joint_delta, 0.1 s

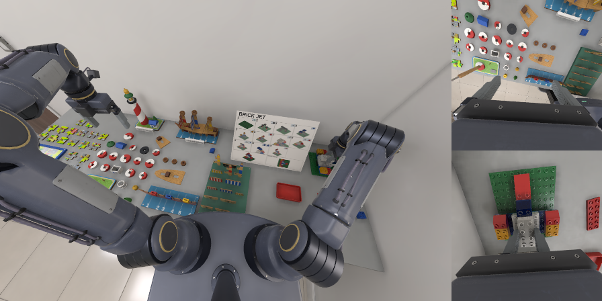R joints 26 57 -24 56 6 56 57, 521 -546 88, 1 0 -100, -99 13 -1, 31. L joints 10 12 -16 77 -15 83 -24, 416 454 398, 0 0 -100, 0 -100 0, 110. Torso joints 563. Base. Camera 45 4 805, 56 3 -83, 6 -100 0

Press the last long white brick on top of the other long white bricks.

R499499500502500499501469 B500500500
